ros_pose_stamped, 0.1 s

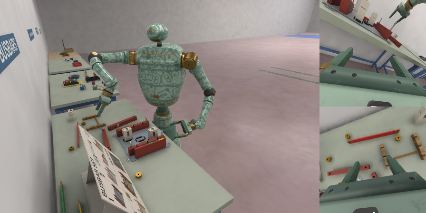R 531 -262 1004, 41 -39 -83, -69 -72 0, 77. L 327 206 825, 58 -81 -7, -76 -57 33, 110. Base. Camera 1362 511 1532, -84 -33 -43, -36 93 -2
right_pose: {position: {x: 0.5315, y: -0.2625, z: 1.0040}, orientation: {x: 0.886, y: -0.357, z: 0.275, w: 0.110}}
right_gripper: {position: 0.0768}
left_pose: {position: {x: 0.3271, y: 0.2060, z: 0.8255}, orientation: {x: 0.697, y: -0.222, z: 0.546, w: 0.408}}
left_gripper: {position: 0.1100}
base: {forward: 0.0000, left: 0.0000, turn_left: 0.000}

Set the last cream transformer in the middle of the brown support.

right_pose: {position: {x: 0.5239, y: -0.3166, z: 1.0016}, orientation: {x: 0.883, y: -0.369, z: 0.267, w: 0.112}}
left_pose: {position: {x: 0.3270, y: 0.2058, z: 0.8256}, orientation: {x: 0.697, y: -0.222, z: 0.546, w: 0.408}}
